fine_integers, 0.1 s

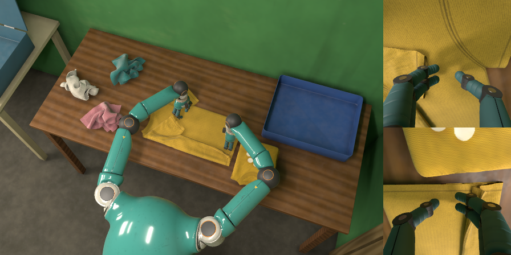R 592 -175 37, 0 0 -100, -100 1 0, 28, tips 0 -23 146, 12 22 146, -12 22 147. L 680 114 34, 0 0 -100, 87 -49 -1, 28, tips 0 23 145, 12 -22 147, -12 -22 147. Base. Camera -207 -318 1775, 42 18 -89, 34 -94 -3
59163,-17508,3747,-22113,22234,-16,2834,0,-2313,14577,1152,2222,14636,-1152,2240,14687,68011,11418,3389,-27032,-15906,22,2799,0,2314,14536,1152,-2223,14662,-1152,-2168,14680,0,0,0

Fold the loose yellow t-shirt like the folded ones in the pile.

60019,-17514,5147,-22115,22240,-46,2832,0,-2329,14577,1152,2229,14631,-1152,2261,14694,68926,11285,4789,-27038,-15908,-22,2798,0,2316,14533,1152,-2276,14703,-1152,-2156,14686,10,17,0
